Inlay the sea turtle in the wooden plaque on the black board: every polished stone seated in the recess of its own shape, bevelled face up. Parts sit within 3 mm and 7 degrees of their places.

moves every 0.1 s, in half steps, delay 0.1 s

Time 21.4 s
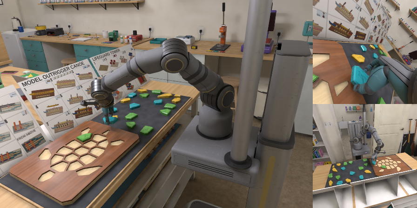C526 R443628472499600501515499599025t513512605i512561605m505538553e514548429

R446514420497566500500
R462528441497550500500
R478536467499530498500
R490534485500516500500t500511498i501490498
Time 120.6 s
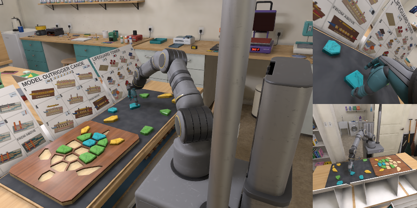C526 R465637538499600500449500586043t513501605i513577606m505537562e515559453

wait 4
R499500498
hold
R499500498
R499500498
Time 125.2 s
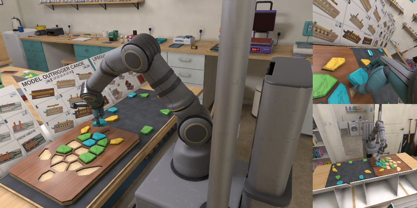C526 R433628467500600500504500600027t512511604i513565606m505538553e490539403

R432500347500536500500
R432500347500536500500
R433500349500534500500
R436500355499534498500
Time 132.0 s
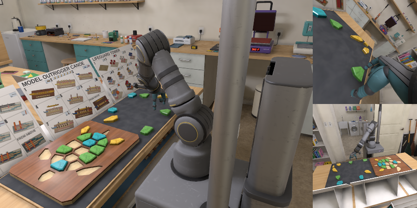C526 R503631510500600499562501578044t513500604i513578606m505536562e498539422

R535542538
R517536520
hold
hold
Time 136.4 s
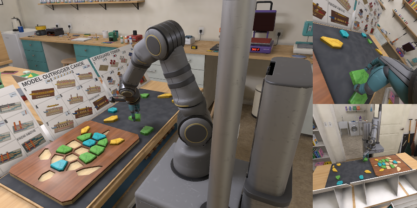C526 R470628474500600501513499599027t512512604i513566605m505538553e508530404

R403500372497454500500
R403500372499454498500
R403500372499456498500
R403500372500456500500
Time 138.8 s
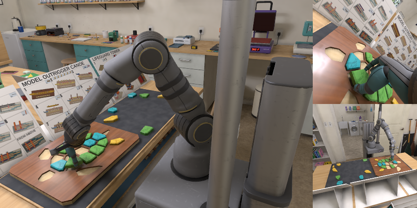C526 R421635413500600500441500581027t512512604i513566605m505538553e497535389

hold
hold
hold
R500508503
R500516503500502500500
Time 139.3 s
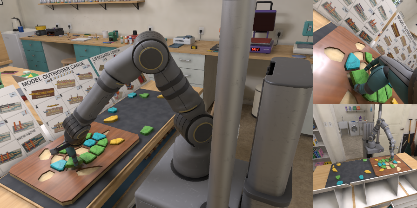C526 R422635413500600500441500581027t512512604i513566605m505538553e497535390

R500518503
R500514503
R498508501500498500500
R497504500
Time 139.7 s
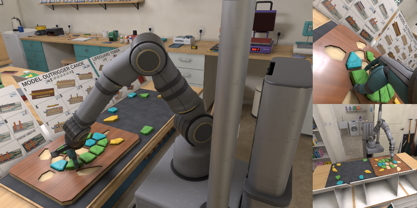C526 R421637413500600500441500581027t512512604i513566605m505538553e495536389

R502502499500500500500
R504500499500504500500
R504500502
R501500504500500500500
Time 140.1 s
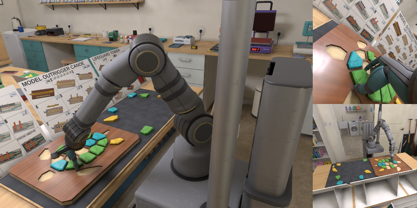C526 R421638413500600500441500581027t512512604i513566605m505538553e495536388

hold
hold
hold
Rt500511499i501489499
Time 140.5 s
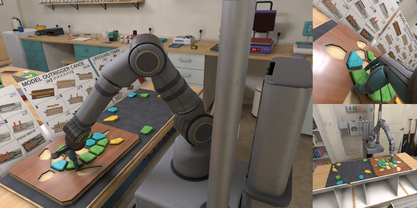C526 R422638413500600500441500581027t512512604i513566605m505538553e495536388

R500496503t500504500i500496500
Rt500499500i500501500
R501490502t500499500i500501500
R501476502t500498500i500502500
R504458505500502500500t500498500i500502500
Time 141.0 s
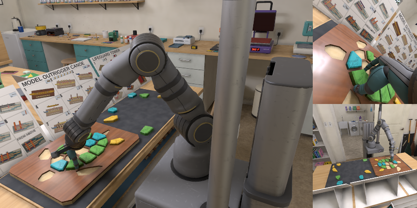C526 R422637413500600500441500581030t512510605i512568605m505538553e495536389

R516450515500510500500t500495500i500505500m500499502
R532450531500518500500t500490500i500510500m500500505
R556464552499530498500t500487500i500513500m500500505
R574480574500540500500m500500505
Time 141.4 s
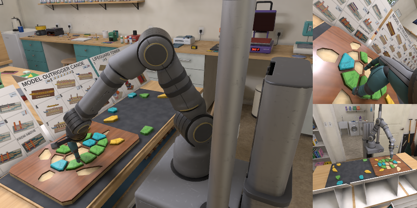C526 R425630416500600500446500584041t512503605i512577606m505537556e500533391

R596492594500552500500m500500504
R611498608500560500500m500500504
R620500615500564500500
R623500619499566498500
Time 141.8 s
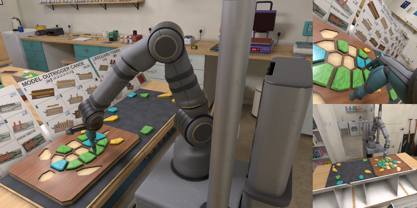C526 R442628433499600500476500597053t512495605i512584605m505537562e509529396

R623500619499566498500
R623500619500568497500
R624500620502568499500
R624502617502566499500
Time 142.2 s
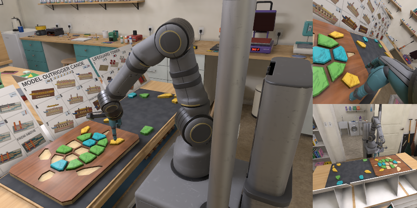C526 R459628450500600499509501600053t512495605i512584606m505537562e513528399

R619512611502562499500
R610524601502556499500
R589538579502546499500
R565544557502534499500
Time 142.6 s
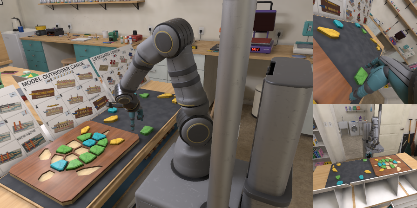C526 R478631467500600500542500591053t512495605i512584606m505537562e512529403

R540542534500520500500
R523534517500510500500
R508522506
hold
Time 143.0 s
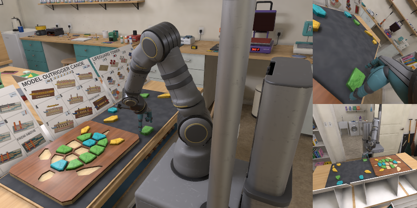C526 R485637473500600500552500585053t512495605i512584606m505537562e504532405

hold
hold
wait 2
R501518502t500502500i500499500e476510497
R500532503500498500500t500504500i500497500
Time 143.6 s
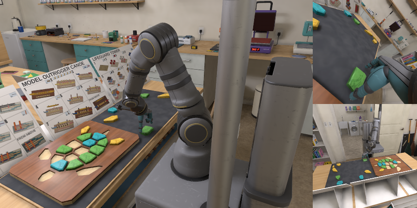C526 R485638473500600500552500585053t512495605i512584606m505537562e502532405

R500530503t500504500i500497500
Rt500504500i500497500
Rt500504500i500497500
Rt500504500i500497500
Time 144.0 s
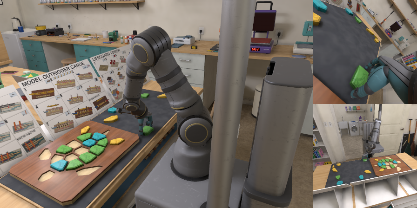C526 R485642473500600500552500586046t512500605i512580606m505537562e497535405

R500500500i500497500
Rt500503500i500497500
Rt500503500i500497500
Rt500503500i500497500
Rt500498500i500497500
Ri500497500
Rt500502500i500499500
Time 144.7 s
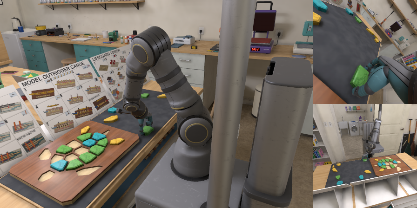C526 R485642473500600500552500586039t512504605i513573606m505537562e497535405

Rt500508500i500494500m500500498
Rt501514500i501489500m500500497
Rt501513499i501488499
Rt501514499i501487499m500500497
hold
Rm500500497
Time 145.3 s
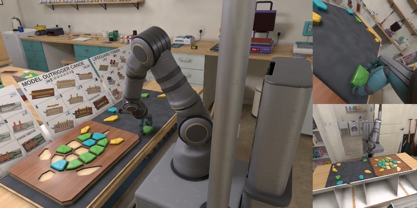C526 R485642473500600500552500586036t513506605i513571606m505537558e497535405

Rt500513499
R498488501
R497470500m500500498
R487452498500494500500
R472442492500484500500
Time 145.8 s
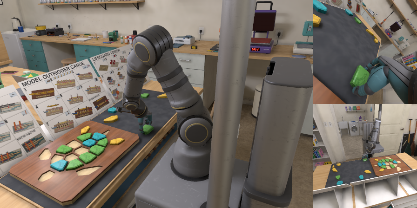C526 R485640473500600500551500586036t513506605i513571606m505537555e498534405

R447440485500472500500m500500498
R421444476500458500500
R395456467500444500500
R374474458500430500500
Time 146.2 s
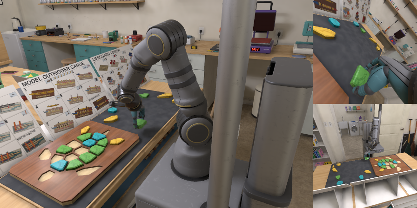C526 R476631470500600500537500593036t513506605i513571606m505537553e507530403

R360488451500422500500
R355494451500418500500
R352498448500418500500
R352500448498418501500
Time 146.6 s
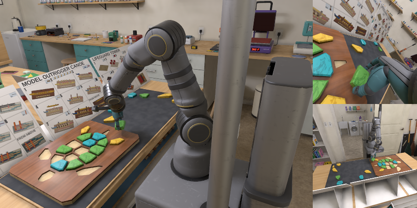C526 R454628462501600500495500600036t513506605i513571606m505537553e507530401

R354500446498418501500
R355500448498418501500
R359500450500420503500
R366500454500424503500
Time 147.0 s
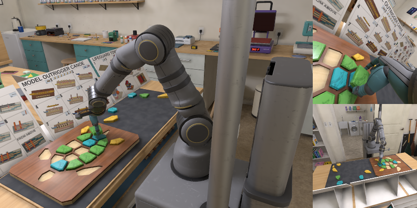C526 R431628454501600500451501587036t513506605i513571606m505537553e500533401

R386506463500436503500
R413522472500450503500
R443532483498466501500
R468534490
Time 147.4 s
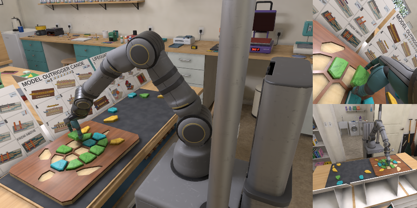C526 R413630447501600500425500566036t513506604i513571606m505537553e493537406

R486526496498492501500
R496516498
hold
R501502502
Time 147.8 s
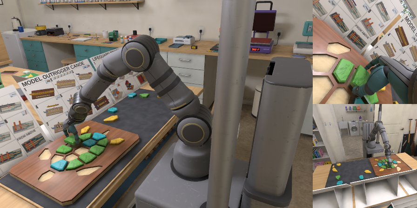C526 R410634446500600500421500561036t513506604i513571606m505537553e490540408

hold
hold
R501508502
R501516502
R500520503
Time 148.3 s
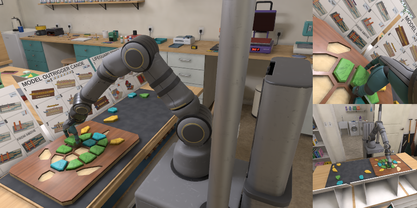C526 R410635446500600500421500561036t513506604i513571606m505537553e489540408

R500516503
R498508501
R499504498502498499500
R502502499502500499500
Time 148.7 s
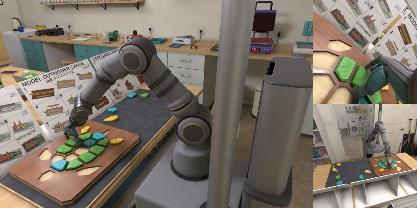C526 R410638447500600500421500561036t513506604i513571606m505537553e488541408

R506500500500504500500
R504500502500504500500
R501500502500500500500
hold
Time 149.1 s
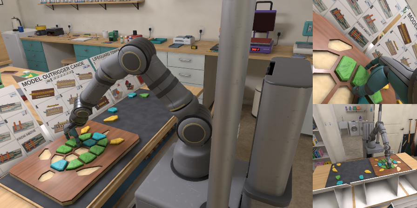C526 R410638446500600500422500562036t513506604i513572606m505537553e487541407

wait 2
Rt501510500i501490500
R500498503t500503500i500497500
R500496503t500499500i500501500
R500490503t500499500i500501500
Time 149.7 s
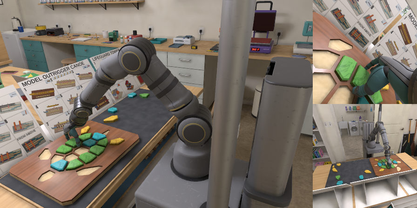C526 R410638446501600500421500561036t513506605i513572606m505537553e487541407

R501474502t500498500i500502500
R504458505500498500500t500498500i500502500
R513450521498488501500t500495500i500506500m500500503
R522452541498478501500t500490500i500511500m500500505
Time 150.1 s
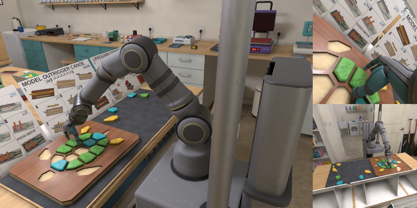C526 R410635447500600501421500561040t513504605i513574606m505537553e489540408

R536464569499464498500t500489499i500511499m500499506
R546480590500452500500m500500505e572504612
R554492609500442500500m500500504e583524634
R560496619498436501500e595546645
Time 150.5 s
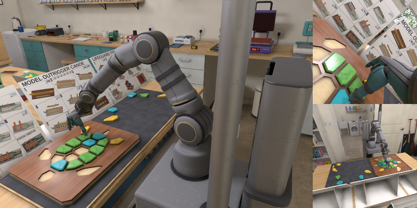C526 R415629455502600500412501547056t513493604i513587605m505536559e498538420

R565494631497430503500m500500502e602570650
R573492643498422504500
R577496650498418504500
R577510648498420504500
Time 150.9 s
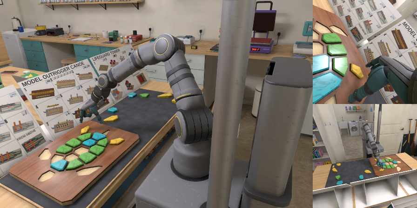C526 R425629475502600500401502512058t512491604i513587605m505537562e513547443

R571528632498430504500
R556544602498446501500
R542550570500462500500
R523544539500478500500
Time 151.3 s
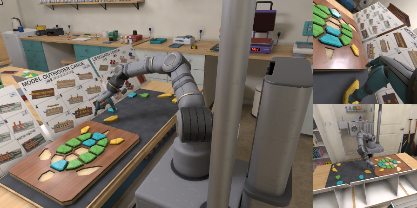C526 R436632497500600500404500471058t512491604i513587605m505537562e518567458

R511534519
hold
hold
R500502500502500499500
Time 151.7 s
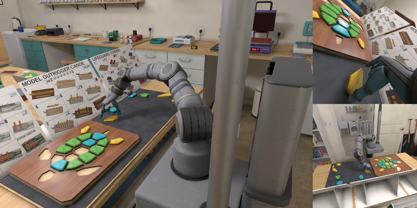C526 R439638502500600499407499462058t512491604i513587605m505537562e516575460

hold
hold
hold
hold
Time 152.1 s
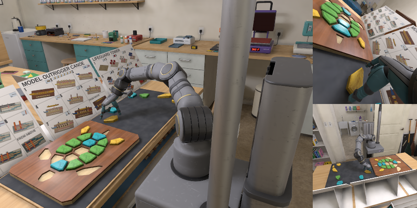C526 R439638502500600500407500462058t512491604i513587605m505537562e515575460

hold
R499498498
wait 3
R499516498
R500530497
R500530497
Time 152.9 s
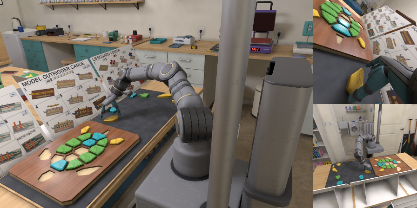C526 R439639502500600500407500462058t512491604i513587605m505537562e515575460

hold
R500506500
hold
hold
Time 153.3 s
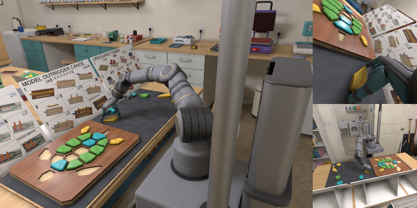C526 R439642501500600500407500462058t512491604i513587605m505537562e515576460

hold
Rt500508501i500495501
hold
Rt500507500i500494500
Rt501500500i500496500
Rt500501500i500499500
Rt500508501i500495501m500500499
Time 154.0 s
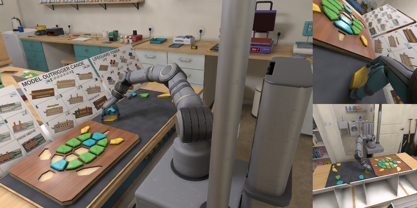C526 R439642501500600500407500462049t513497604i513581605m505537562e515576460

Rt500514501i500490502m500500497
Rt500516501i500486502
Rm500500497
Ri501485501m500500497
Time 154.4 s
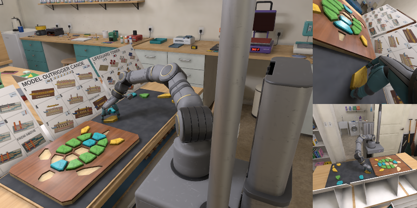C526 R439642501500600500407500462046t513500605i513580606m505537560e515576460

hold
Ri501486501m500500497
R500500500
hold
Rm500500498
hold
R500496500
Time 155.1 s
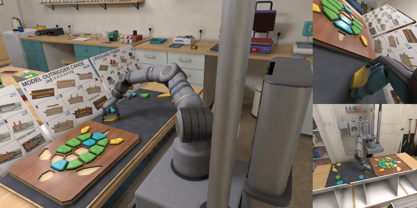C526 R439642501500600500407500462046t512500605i513580606m505537555e515576460

R499480498m500501498
R496462495500502500500
R488444484500512500500
R477438470500522500500
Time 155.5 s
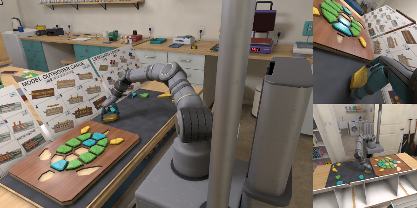C526 R439639501500600500407500463046t512500605i513579606m505538553e515575460

R461440449500538500500
R446448428500552500500
R430464407500566500500
R420482392500576500500
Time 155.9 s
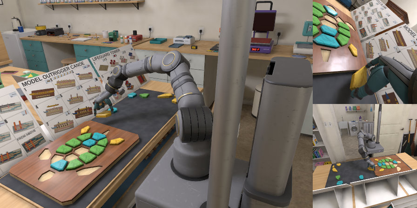C526 R432630493501600500401501484046t512500605i513579606m505538552e517563456

R415494383500582500500t502515501
R414498381500584500500
R416496387500582503500e393430357
R419492393501580504500e395456353
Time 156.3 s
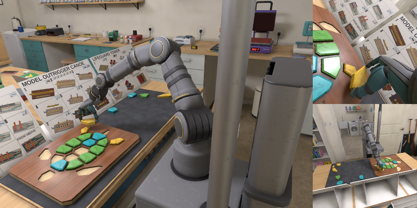C526 R419630474502600499404502528046t513500605i513580606m505538552e507547441

R419490393501580504500e399480352
R415490389501582502500e402504352
R409490385504584502500e405526362
R408492384506586500500
